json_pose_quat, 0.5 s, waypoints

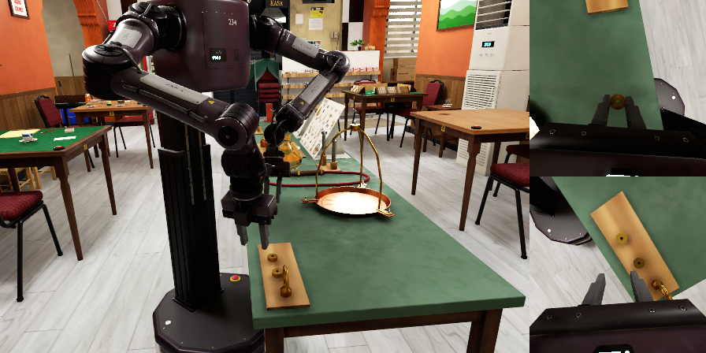R 476 -276 98, -8 22 -97, 96 29 -2, 42. L 287 24 61, 19 -32 -93, -87 -49 0, 25. Base. Camera 979 -826 492, -62 73 -31, 77 64 -3
{"right": {"position": [0.476, -0.276, 0.098], "rotation": [0.097, -0.594, -0.796, -0.063], "gripper": 0.042}, "left": {"position": [0.287, 0.024, 0.061], "rotation": [0.095, 0.848, -0.494, 0.166], "gripper": 0.025}, "base": [0.000, 0.000, 0.000]}

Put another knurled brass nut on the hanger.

{"right": {"position": [0.469, -0.210, 0.056], "rotation": [0.171, -0.335, -0.925, -0.059]}, "left": {"position": [0.224, 0.146, 0.060], "rotation": [0.081, 0.891, -0.410, 0.174], "gripper": 0.000}}
